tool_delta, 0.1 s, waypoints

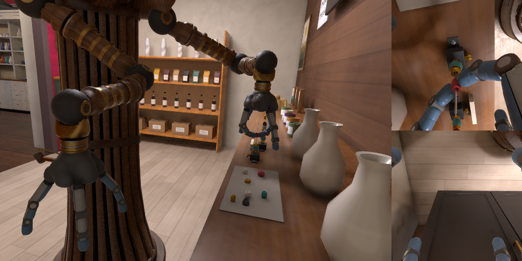R -281 372 550, 0 100 0, 87 0 49, 195, tips 0 -110 179, 109 0 179, 0 109 179, -109 0 179. L 248 233 906, 0 100 0, -94 0 -33, 10, tips 0 15 162, 115 0 177, 0 -15 162, -116 0 177. Base. Camera 1273, 1 23 97, 100 -5 0

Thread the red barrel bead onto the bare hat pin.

R499500500500500500500i500500500 L500500523500500501490t500498499i500500500m500504497r500500500 B500499500
